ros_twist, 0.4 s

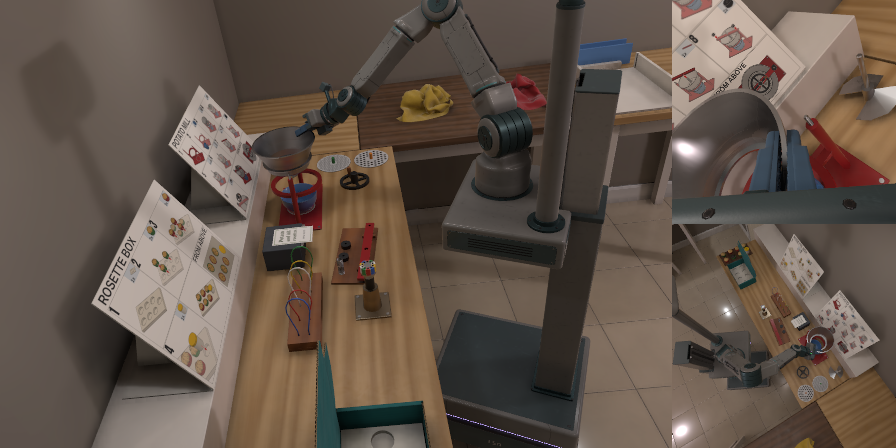R 693 -19 238, 85 3 -52, -23 -88 -42, 5. Base. Camera -164 1330 995, 41 -71 -58, -90 -42 -13

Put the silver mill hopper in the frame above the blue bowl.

twist: {linear: {x: -0.031, y: -0.017, z: -0.082}, angular: {x: 0.00, y: 0.01, z: -0.02}}
gripper: {position: 0.000}
cmd_vel: {linear: {x: 0.000, y: 0.000}, angular: {z: 0.000}}
